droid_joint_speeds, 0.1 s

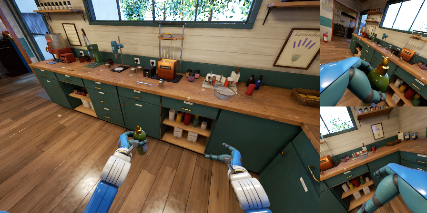R joints -13 17 -10 134 -10 -58 95, 513 -218 968, 69 49 -53, 58 -82 0, 96, tips 15 -12 123, 21 106 124, 4 106 125. L joints -6 10 -19 134 -21 -65 97, 527 147 1002, 71 -49 -50, -57 -82 0, 52, tips 15 -10 124, 21 -76 125, 4 -77 125. Torso joints 666. Base. Head 6 36. Camera 139 6 1473, 81 8 -58, 10 -99 0

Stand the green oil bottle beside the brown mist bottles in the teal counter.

[-0.02, 0.01, 0.00, 0.02, 0.00, 0.01, 0.00, 0.00, 0.000, 0.000, 0.000, 0.000, 0.000, 0.000, 0.000, 0.000, 0.000, -0.01, 0.00, -0.01, 0.02, -0.02, 0.00, 0.00, 0.62, 0.000, 0.000, 0.000, 0.000, 0.000, 0.000, 0.000, 0.000, 0.000, 0.000, 0.279, 0.001, 0.36, 0.00, 0.00]
